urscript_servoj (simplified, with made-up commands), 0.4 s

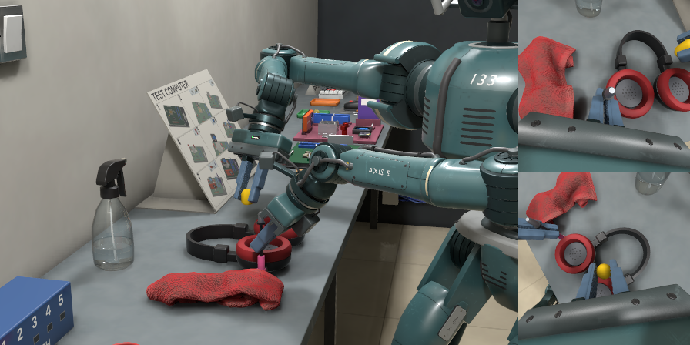R joints 99 67 -99 129 -106 65 -140, 435 -209 108, 43 21 -88, 44 -90 0, 22. L joints 81 24 -91 102 66 -48 23, 485 -71 65, 32 -57 -76, -87 -49 0, 4. Torso joints 329. Base. Camera 1076 975 510, -47 -84 -26, -87 49 -1
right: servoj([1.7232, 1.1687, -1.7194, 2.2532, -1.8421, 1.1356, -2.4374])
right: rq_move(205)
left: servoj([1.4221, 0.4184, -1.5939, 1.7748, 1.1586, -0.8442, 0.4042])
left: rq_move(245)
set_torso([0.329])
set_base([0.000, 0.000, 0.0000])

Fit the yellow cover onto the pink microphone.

right: servoj([1.7256, 1.1689, -1.7178, 2.2535, -1.8395, 1.1376, -2.4381])
right: rq_move(234)
left: servoj([1.4309, 0.4128, -1.5888, 1.7716, 1.1775, -0.8641, 0.4007])
left: rq_move(255)
set_base([0.000, 0.000, 0.0002])
